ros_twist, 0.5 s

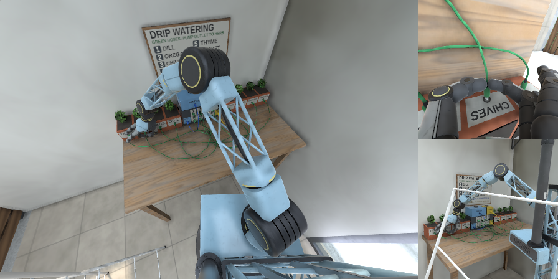R 602 617 856, -1 37 -93, -32 88 35, 1, tips 0 -15 158, 30 106 170, 0 9 160, -30 109 169. Base. Head -2 54. Camera 14 201 1605, 59 -2 -81, -3 -100 0

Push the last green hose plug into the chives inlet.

twist: {linear: {x: 0.020, y: 0.007, z: 0.008}, angular: {x: 0.03, y: -0.07, z: 0.15}}
gripper: {position: 0.000}
thumb: {thumb_x: 0.000, thumb_y: 0.000, thumb_z: 0.000}
index: {index_x: 0.000, index_y: 0.008, index_z: -0.004}
middle: {middle_x: 0.000, middle_y: 0.000, middle_z: 0.000}
ring: {ring_x: 0.000, ring_y: 0.004, ring_z: -0.003}
cmd_vel: {linear: {x: 0.000, y: 0.000}, angular: {z: 0.000}}
head: {pan: 0.00, tilt: 0.00}
